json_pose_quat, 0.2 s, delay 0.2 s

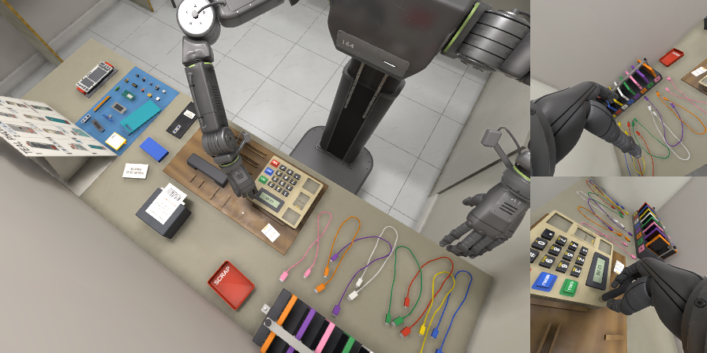R 530 -112 916, -1 -1 -100, 35 94 -1, 19, tips 12 23 105, 20 55 106, 6 54 105, -8 34 55, -18 33 50. L 423 331 1208, 0 0 -100, -100 0 0, 81, tips 13 10 103, 18 -89 104, 3 -90 105, -11 -90 102, -24 -88 86. Base. Camera 711 111 1738, -28 -23 -93, -58 81 -3
{"right": {"position": [0.530, -0.112, 0.916], "rotation": [0.003, -0.180, -0.984, 0.003], "gripper": 0.019, "thumb": [0.012, 0.023, 0.105], "index": [0.020, 0.055, 0.106], "middle": [0.006, 0.054, 0.105], "ring": [-0.008, 0.034, 0.055], "little": [-0.018, 0.033, 0.050]}, "left": {"position": [0.423, 0.331, 1.208], "rotation": [0.001, 0.707, -0.707, -0.001], "gripper": 0.081, "thumb": [0.013, 0.010, 0.103], "index": [0.018, -0.089, 0.104], "middle": [0.003, -0.090, 0.105], "ring": [-0.011, -0.090, 0.102], "little": [-0.024, -0.088, 0.086]}, "base": [0.000, 0.000, 0.000]}

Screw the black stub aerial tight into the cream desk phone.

{"right": {"position": [0.531, -0.111, 0.915], "rotation": [0.002, 0.122, -0.993, 0.000], "gripper": 0.018, "little": [-0.017, 0.033, 0.049]}, "left": {"position": [0.423, 0.332, 1.208]}}
